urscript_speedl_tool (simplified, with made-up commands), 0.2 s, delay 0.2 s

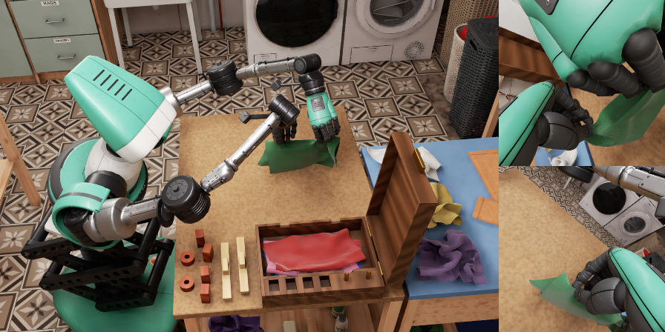R 44 1018 1147, 5 100 0, -5 0 100, 0, tips 14 46 123, 22 56 125, 3 47 124, -12 47 122, -28 49 110. L 172 1023 1156, 26 97 3, -7 -1 100, 0, tips 16 -40 125, 23 -52 126, 3 -48 125, -12 -47 122, -28 -49 110. Base. Camera 1171, -3 70 72, 100 4 0

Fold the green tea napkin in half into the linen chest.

right: speedl(in_tool([0.000, 0.000, 0.000, 0.00, 0.00, 0.00]), a=5)
right: rq_move(255)
right: set_thumb([0.000, 0.000, 0.000])
right: set_index([0.000, 0.000, 0.000])
right: set_middle([0.000, 0.000, 0.000])
right: set_ring([0.000, 0.000, 0.000])
right: set_little([0.000, 0.000, 0.000])
left: speedl(in_tool([-0.004, -0.002, -0.005, 0.00, -0.02, -0.02]), a=5)
left: rq_move(255)
left: set_thumb([0.000, 0.000, 0.000])
left: set_index([0.000, 0.000, 0.000])
left: set_middle([0.000, 0.000, 0.000])
left: set_ring([0.000, 0.000, 0.000])
left: set_little([0.000, 0.000, 0.000])
set_base([0.000, 0.000, 0.00])
